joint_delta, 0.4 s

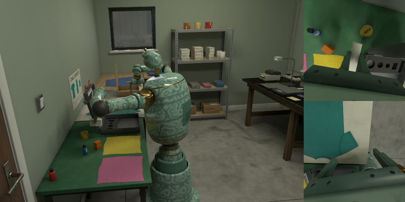R joints 121 64 -98 119 -125 118 -120, 450 -308 209, 9 -10 -99, -71 -71 1, 110. L joints 116 74 -100 132 114 -103 117, 433 321 163, 25 5 -97, 46 -89 7, 22. Torso joints 258. Base. Camera -605 1485 803, 43 -85 -32, -90 -44 -3

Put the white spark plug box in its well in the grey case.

R499501500500500499500500 L510296503537504509753494 B500500500
